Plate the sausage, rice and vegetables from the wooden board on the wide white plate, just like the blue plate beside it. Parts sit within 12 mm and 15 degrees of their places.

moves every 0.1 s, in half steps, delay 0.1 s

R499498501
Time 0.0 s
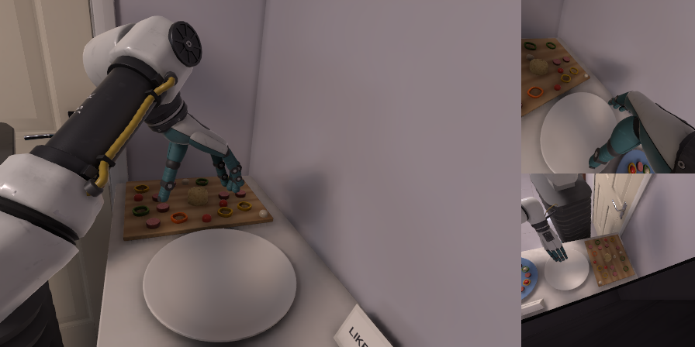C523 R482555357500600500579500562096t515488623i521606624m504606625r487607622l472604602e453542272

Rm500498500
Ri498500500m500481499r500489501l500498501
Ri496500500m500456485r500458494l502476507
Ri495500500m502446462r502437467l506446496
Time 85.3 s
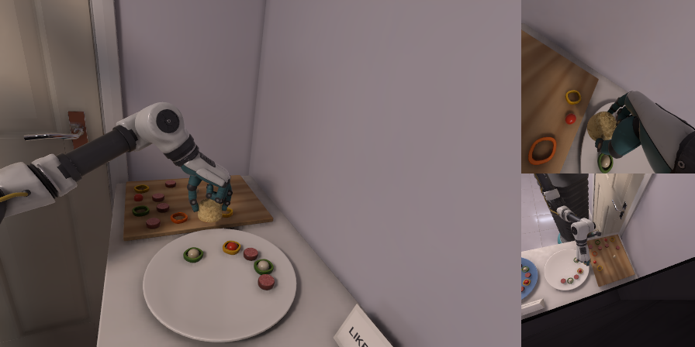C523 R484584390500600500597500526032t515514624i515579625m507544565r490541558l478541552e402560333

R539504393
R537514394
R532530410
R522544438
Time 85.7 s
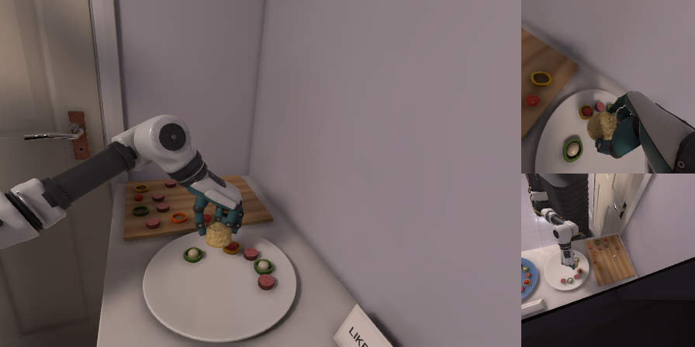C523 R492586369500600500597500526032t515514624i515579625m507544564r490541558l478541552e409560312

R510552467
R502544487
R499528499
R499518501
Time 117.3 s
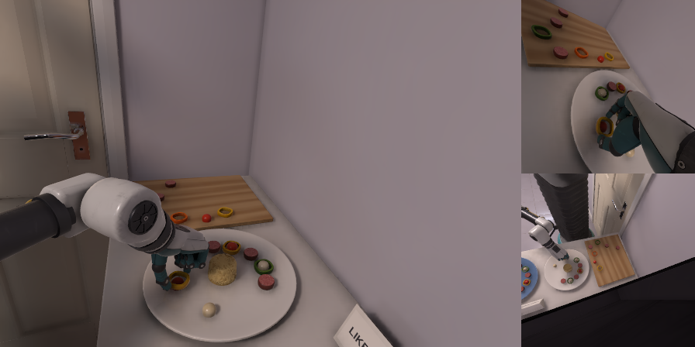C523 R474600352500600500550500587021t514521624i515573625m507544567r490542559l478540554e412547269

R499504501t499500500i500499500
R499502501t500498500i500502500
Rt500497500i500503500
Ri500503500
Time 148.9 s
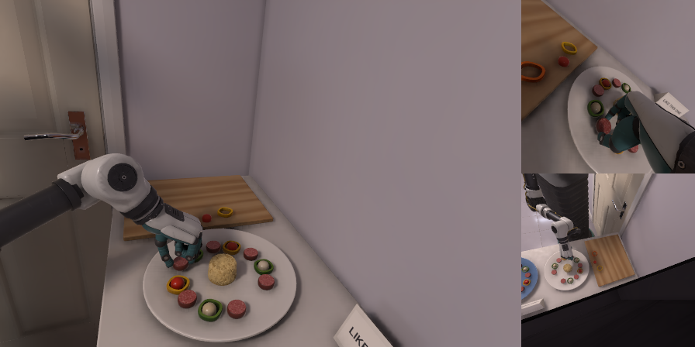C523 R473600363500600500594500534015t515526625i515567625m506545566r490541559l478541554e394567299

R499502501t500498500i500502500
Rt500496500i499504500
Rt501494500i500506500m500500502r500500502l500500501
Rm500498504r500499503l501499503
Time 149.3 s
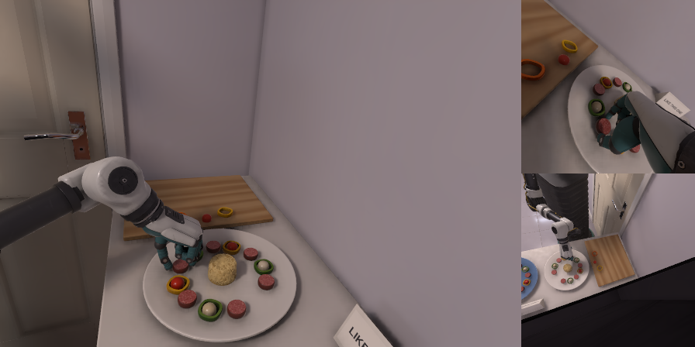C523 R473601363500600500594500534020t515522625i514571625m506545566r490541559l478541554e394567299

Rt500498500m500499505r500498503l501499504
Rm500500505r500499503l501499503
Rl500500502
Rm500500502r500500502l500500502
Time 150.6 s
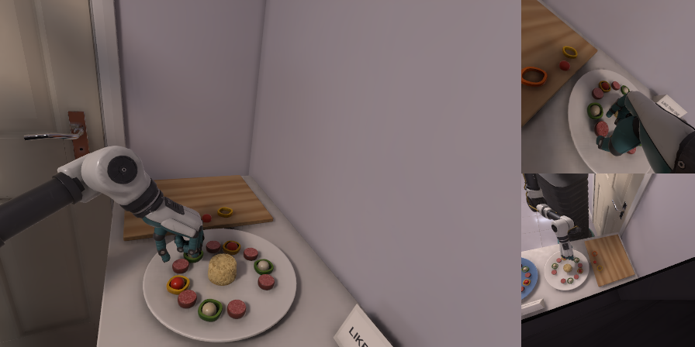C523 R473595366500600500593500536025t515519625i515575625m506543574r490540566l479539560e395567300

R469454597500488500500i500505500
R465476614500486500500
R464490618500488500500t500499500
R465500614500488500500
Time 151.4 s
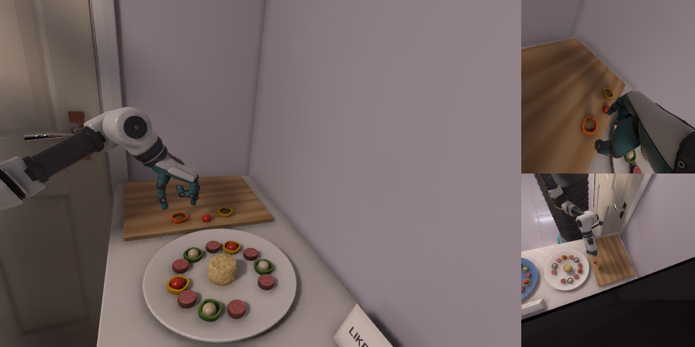C523 R462589402500600499587500549035t515512625i515581625m506544574r490540566l479539560e386564338

R494508511
R497504503
R497502500
hold
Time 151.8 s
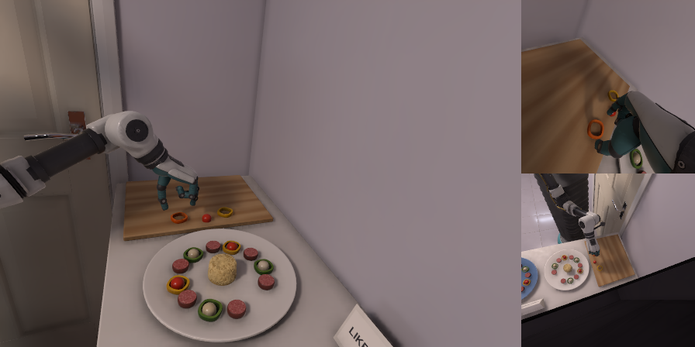C523 R461591405500600500587500550035t515512625i515581625m506544574r490540566l479539560e384564340

hold
R497498500
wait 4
R496496498
hold
hold
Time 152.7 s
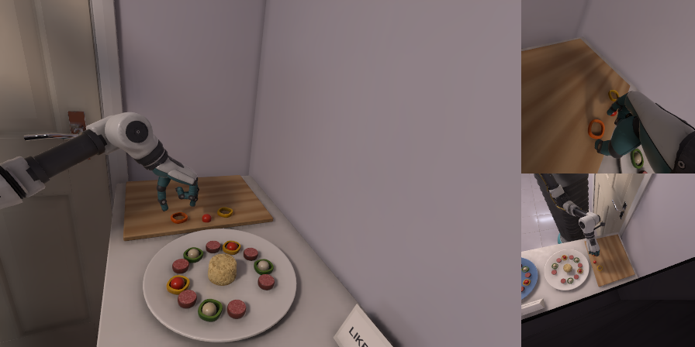C523 R461592405499600500587500549035t515512625i515581625m506544574r490540566l479539560e384564340

hold
R499510499
R499526499t500501500
R499536499t501505500i501495500m500500499r500500499l500500499
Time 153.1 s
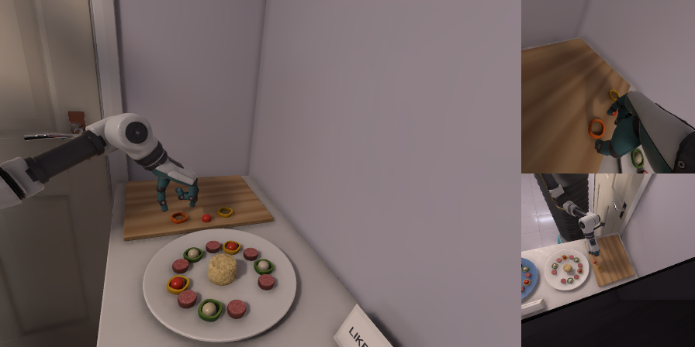C523 R461593405499600500587500549035t515512625i515581625m506544574r490540566l479539560e384564339

R497534500t500505500i500495500m499500500r500500501l500499500
R497522500t500505500i500495500m500500501
R497512500t500504500i500495500m500500501r500500501l501500500
Rt500504500i500495500
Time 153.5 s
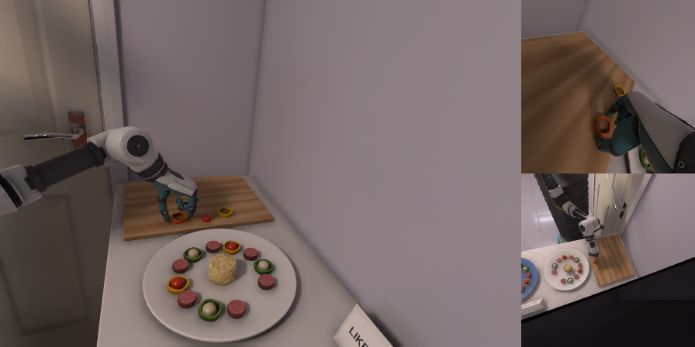C523 R461599405499600500587500549026t515518625i515575625m506543574r490540567l478539560e383565338

Rt500504500i500495500
Rt500502499i500497499m500500499r500500499
Rt500504499i500496499m500500497r500500497l500500498
Rt500506499i500495499
R497492500m500500497r500500497l500500498
R497482500m500500497l500501498
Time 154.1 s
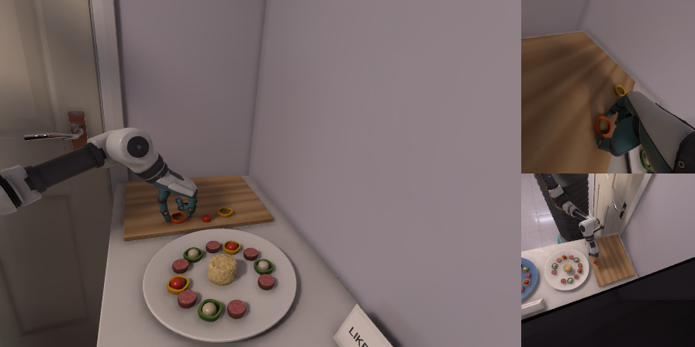C523 R461600405499600500587500549023t515520624i515572625m506543572r490540564l479539558e383565338

R502462493
R511438482m500500498r500501498
R528428462
R547436439
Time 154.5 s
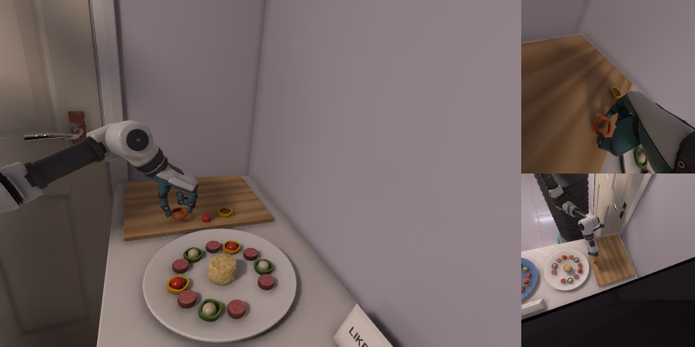C523 R462594403500600500587500549022t515520624i515572625m506543569r490540562l479540556e385564338

R561456419
R567476410
R568488408
R568494408
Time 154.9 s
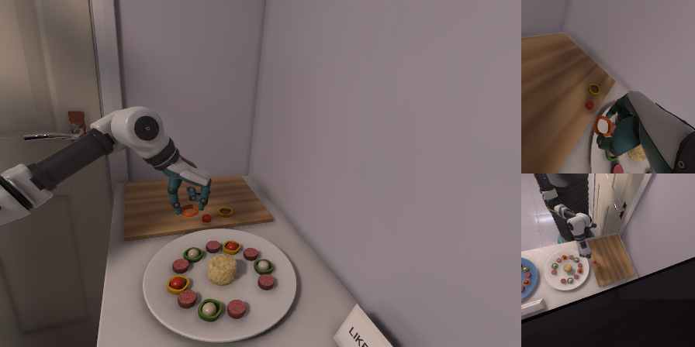C523 R473585390500600500587500549022t515520624i515572625m506544568r490541561l479540556e397564327

R569496409
R569496409
R563502414i501495499r500501499l500500499
R554508425m500500499
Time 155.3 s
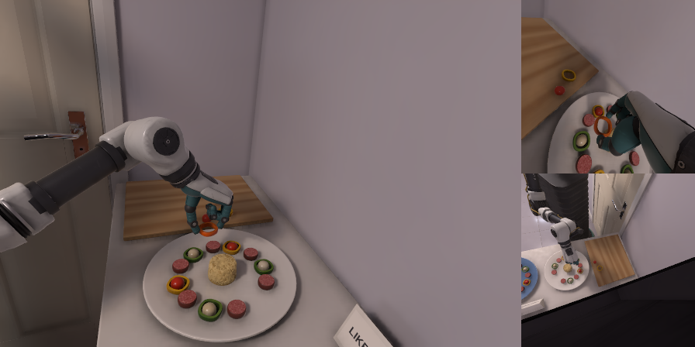C523 R487585372499600500587501550022t515520624i515572625m506543568r490541561l479540556e409560308

R538520447
R520526474
R505528493r500500499l501500499
R499520501t500506499
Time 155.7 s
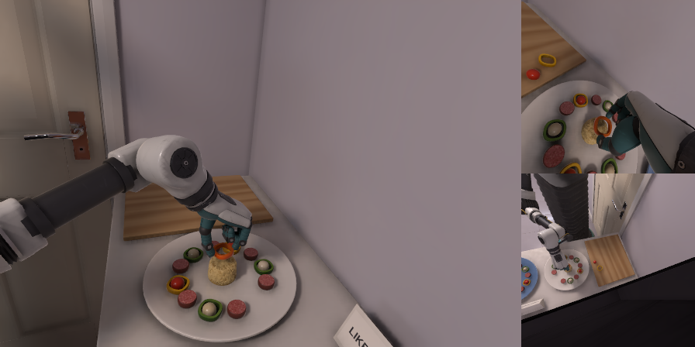C523 R495589361499600500587501550022t515520624i515571625m506544567r490542560l478540555e415556297

R496512501499498499500t500503500i500497500
R497506500t500499500i500499500r500500501l499500501
R497502500t500498500i500502500
Rt500497500i500504500
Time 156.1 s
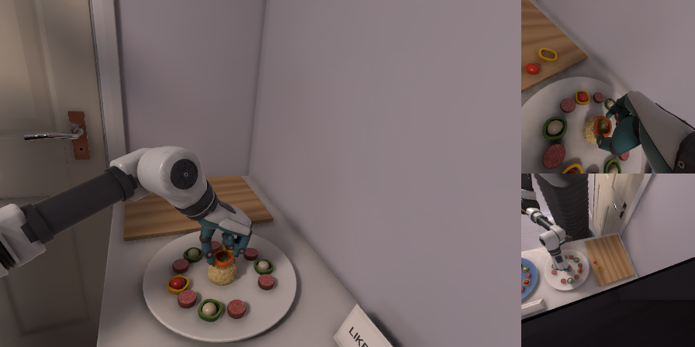C523 R495592361500600500586500550023t515520625i515572625m506543567r490542560l479540554e414556297

Ri500503500
Rt500498500i500502500m500500501r500500501l501500501
Ri500501500m500500504r500499503l501500502
Ri500501500m500500505r500498503
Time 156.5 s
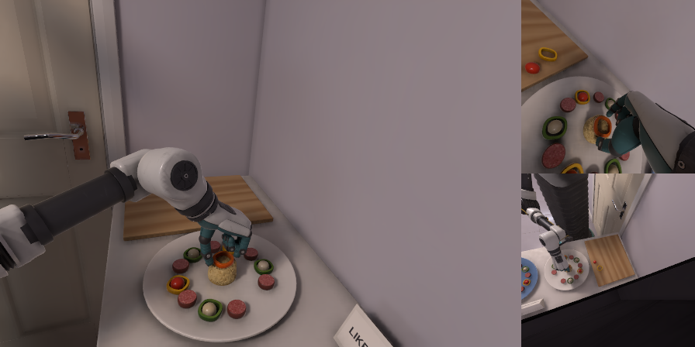C523 R495593361500600500586500550028t515517624i515576625m506543568r490541561l478540556e413557297

Ri500501500m500500504r500499503l500500502
R497492500m500500503
R497482500i500501500r500500502l500500501
R492472518500504500500l500500501
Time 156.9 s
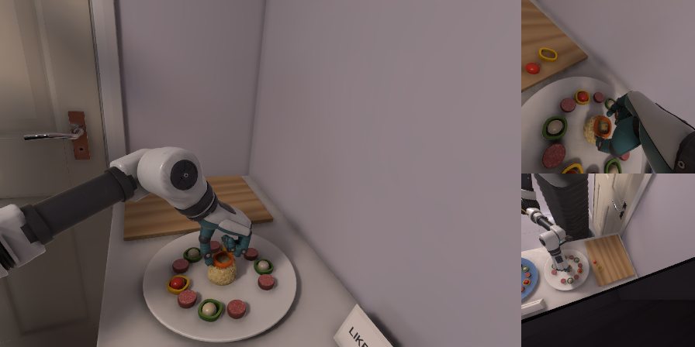C523 R495592361500600500586500550028t515516624i515577625m506543573r490540565l478540558e413556297

R480470550500512500500
R467474586500520500500l501499501
R460486608500526500500
R456494619500528500500
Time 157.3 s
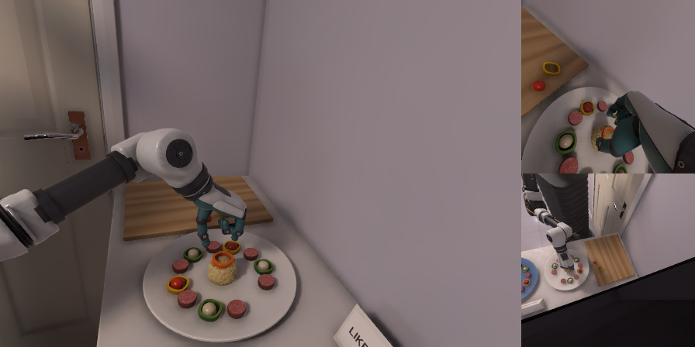C523 R491588371500600500591500543029t515516624i515577625m506543574r490540566l479539559e411559307

R455498621500528500500
R455498615499528499500
R457500608499526499500
R462504596499524499500t500505500i500495500
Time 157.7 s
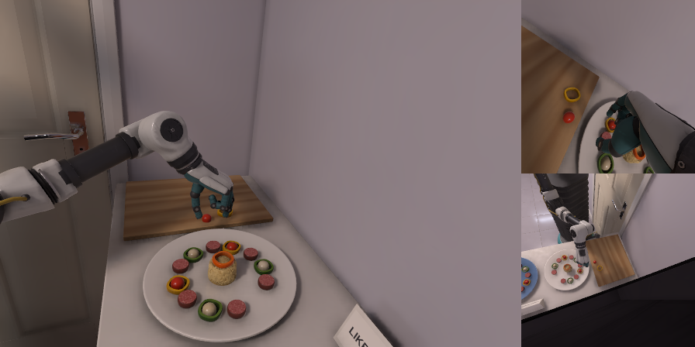C523 R483588394499600500597501525029t515516624i515577625m506543574r490540566l479539559e402559334

R472510571501518499500
R482514540501512499500t500502500i500499500
R491512516t501506499i501495499m500500498r500501498l500500499
R496506504500502500500t500502500i500498500m500501500r499500500l500500501
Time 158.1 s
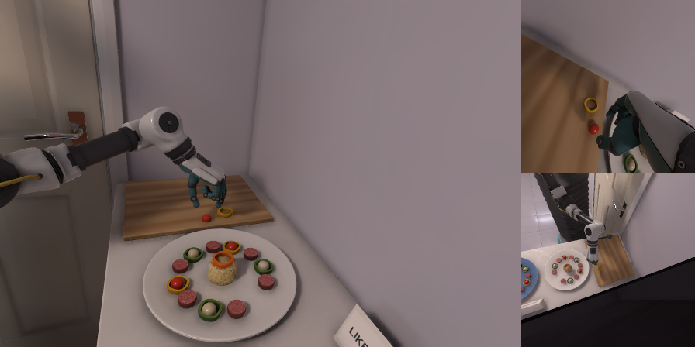C523 R479591406500600500599500514023t515520624i515574625m506543574r490540566l479539559e397555348

R499502501t500505499i500495499m500500498r500500498l500500499
Rt500498500i500501500m500500501r500500501l500500501
hold
Ri500503501m500500502
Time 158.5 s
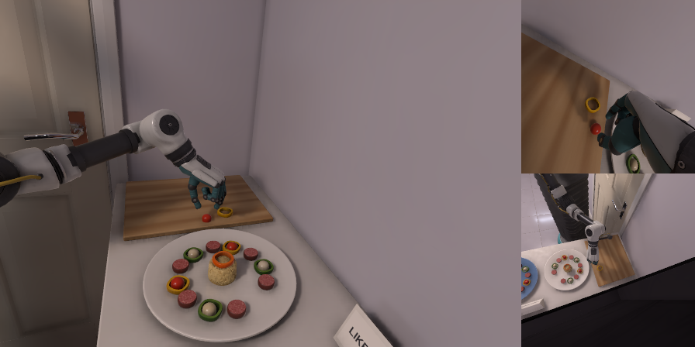C523 R479592407500600500599500514019t515523624i516570625m506543573r490540565l479539559e396555349

hold
hold
R497512500
R497526500i500499500
R497538500t500505499i500495499m500500499r500500499l500500499
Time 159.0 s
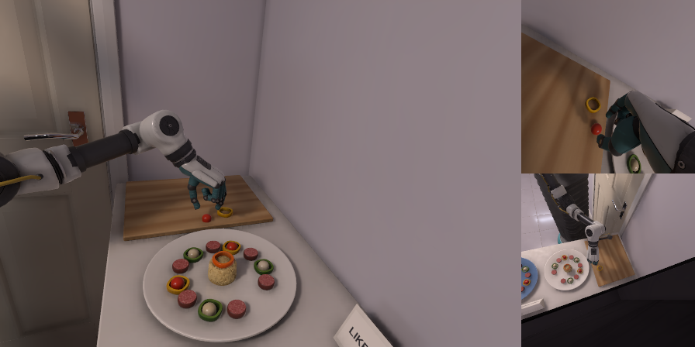C523 R479593407500600500599500514022t515521624i515573625m506543574r490540566l479539560e396555349

R497534500t500504500i500496500m499500500r499500500l500500499
R497526500i500496500m499500500r500500501l501500500
R497512500t500502501i500497501m500500501r500500501
Rt500503500i500496500
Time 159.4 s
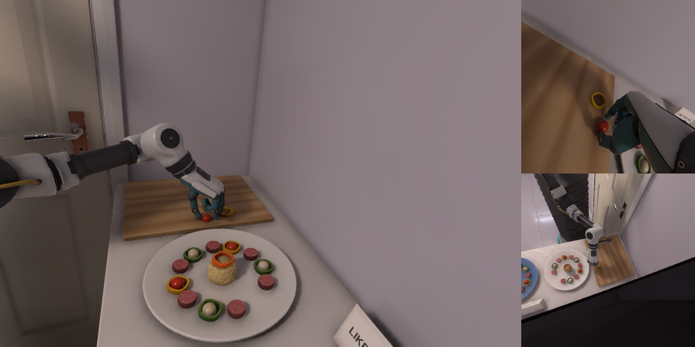C523 R479600407500600500599500514016t515525624i516569625m506543574r490540566l479539559e396555348

Rt500504500i500495500
Rt500504500i500494500
Rt500503500i500495500
Rt500501500i500497499
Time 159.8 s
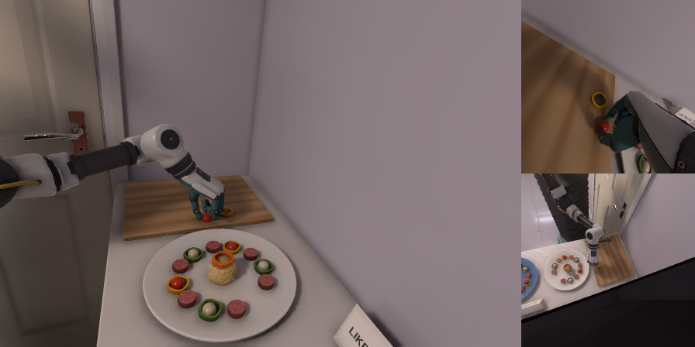C523 R479600407500600500599500514010t515528624i516564626m506543575r490540566l479539560e396555348

R497492500t500505499i500494498m500500497r500500498l500500498
R497482500r500500497
R503462489500502500500t500507498i501494498m500500497r500500497l500500497
R514438471500504500500m500500497r500500497
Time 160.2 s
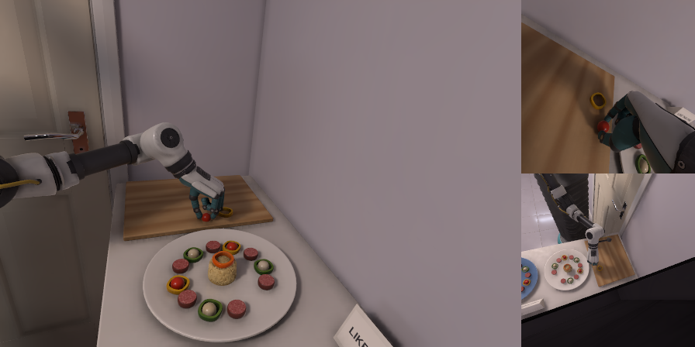C523 R479598407500600500599500514009t515528624i515562625m506543572r490540564l479539558e396555348

R530434444500508500500i501495499m500500497r500500497l500500498
R544448418500510500500m500500497l500501498
R554472401500510500500
R558486394500510500500m500500497r500501498l500501498
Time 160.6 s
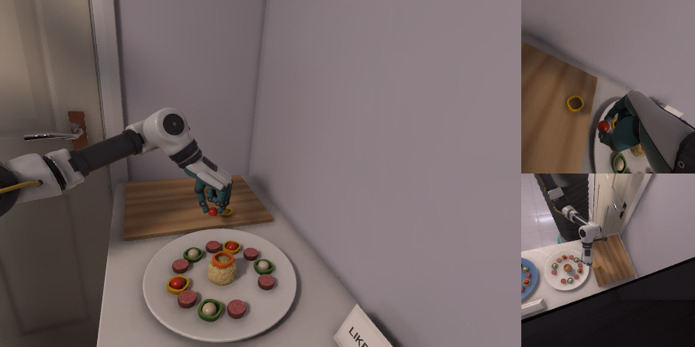C523 R485588396500600500600500508008t515530624i516562626m506544569r490540561l479540555e400556343

R560494393499510499500
R559494391499510499500
R557496393500510500500
R559496391500512500500
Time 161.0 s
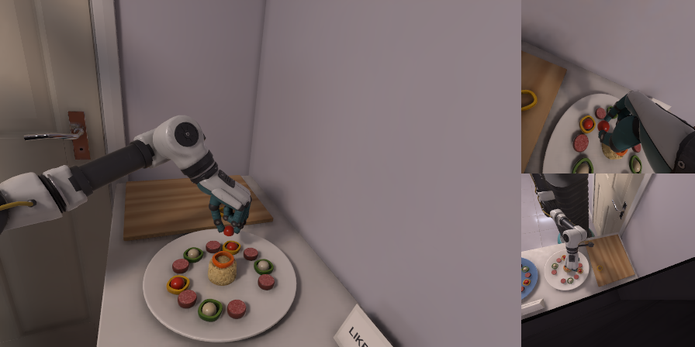C523 R497588375500600500600500502008t515530624i516563626m506544566r490541559l478541553e409557328

R558500394500512500500
R558508394499510499500
R549522408500508500500
R537544430500508500500
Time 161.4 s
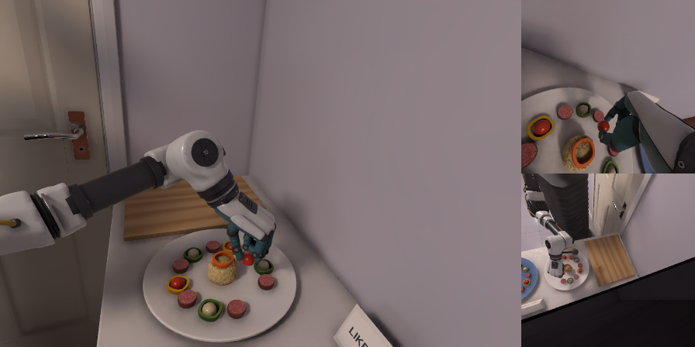C523 R509589355500600500600500495008t515530624i516563626m506544566r490541559l478541553e417554313

R521552457500508500500
R507548481
R502532496
R496522501
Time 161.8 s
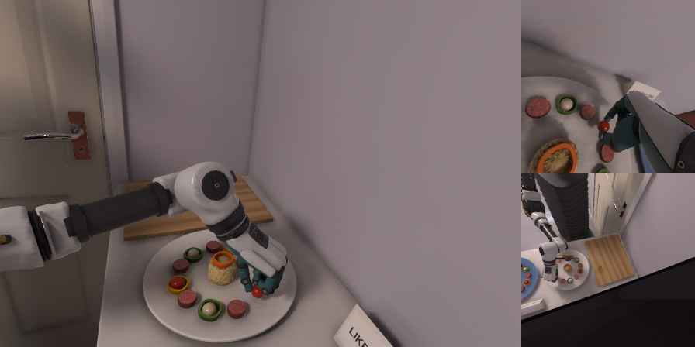C523 R513598347499600500600501491008t515530624i516563626m506544566r490541559l478541553e419553308

R497512500t500503499i500497499
R497506500t499500500i500499500
Rt500498500i500502500
Rt500496500i500504500
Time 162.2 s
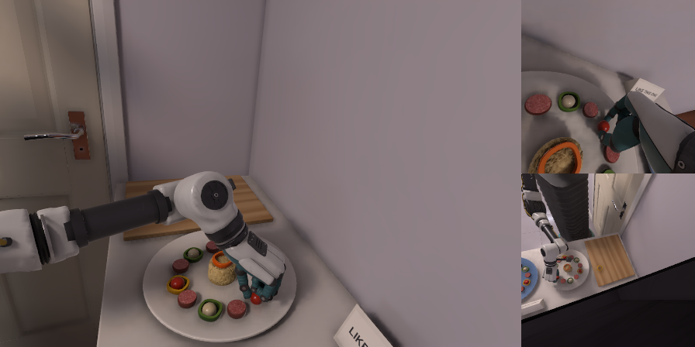C523 R513602347500600500600500491010t515529624i515563626m506544566r490541559l478541553e418554309

Rt501494500i500507500m500500502r500500502l500500501
Rt500496500m500500505r500499504l500500502
Rt500499500m500500505r500499504
Rm500500505r500500504l500500502
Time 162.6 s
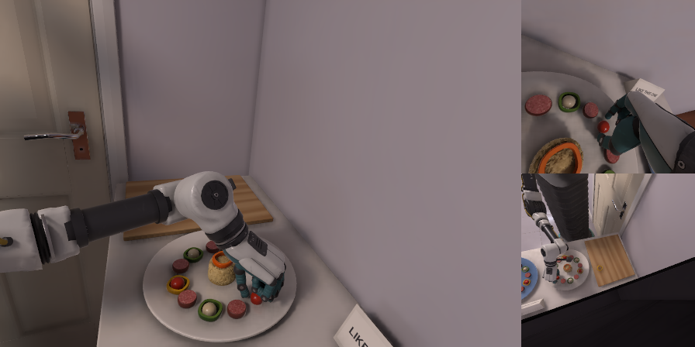C523 R513602347500600500600500491018t515523624i516570626m506543570r490540562l478541555e418554309

R497488500i500499499m500500502r500500502
R497476503m500500502r500500502l500500502
R494448514500498500500
R487430533500494500500t500493500i499507500l501499503
